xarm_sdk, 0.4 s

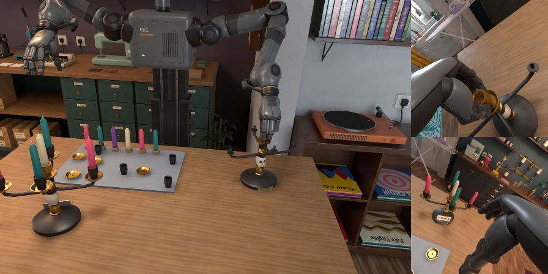R 522 -299 1254, 15 13 -98, 99 -8 14, 96, tips 17 -13 122, 29 106 123, 6 107 125, -18 107 121. L 506 466 1061, 0 0 -100, -99 -16 0, 23, tips 18 -24 123, 25 -64 125, 6 -63 124, -13 -40 65. Camera 1568 350 1557, -89 -8 -44, -11 99 3
right.set_servo_cartesian([522.1, -298.8, 1254.3, 171.8, -8.0, 86.7])
right.set_gripper_position(850)
right.move_thumb(16.9, -12.7, 121.9)
right.move_index(29.1, 106.0, 123.5)
right.move_middle(5.6, 107.0, 124.6)
right.move_ring(-18.0, 106.8, 121.1)
left.set_servo_cartesian([506.0, 466.5, 1061.0, -179.9, -0.3, -80.9])
left.set_gripper_position(203)
left.move_thumb(18.0, -24.0, 123.0)
left.move_index(25.0, -63.9, 124.7)
left.move_middle(5.6, -63.0, 124.2)
left.move_ring(-13.2, -40.4, 64.7)

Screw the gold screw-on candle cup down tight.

right.set_servo_cartesian([522.4, -298.7, 1254.1, 171.8, -8.0, 86.7])
left.set_servo_cartesian([505.2, 466.4, 1060.4, -179.9, -0.3, -101.3])
left.set_gripper_position(64)
left.move_thumb(19.1, -56.8, 111.1)
left.move_index(23.1, -44.1, 117.4)
left.move_middle(5.6, -48.4, 117.4)
left.move_ring(-13.2, -40.4, 60.9)
